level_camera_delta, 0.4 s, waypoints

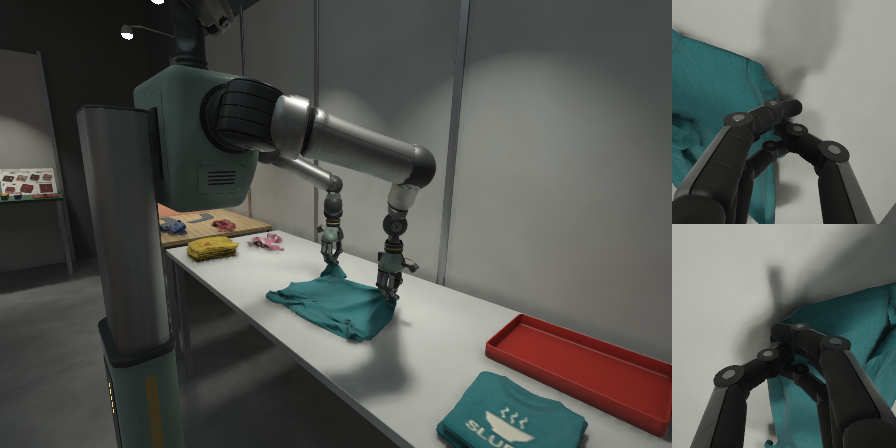R 186 451 979, 0 100 0, -73 0 -68, 0, tips 0 -1 140, 23 -3 142, 0 15 149, -23 -3 142. L -8 436 1264, 0 100 -1, 79 1 61, 0, tips 0 -1 142, 23 8 141, 0 -16 149, -23 6 141. Base. Camera 533, 0 22 98, 100 -1 0

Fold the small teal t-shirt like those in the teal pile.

R491484492t500512493i500500499m500480492r500499499 L490470490500498500500t500484490i500501499m500521492r500500500 B500500500
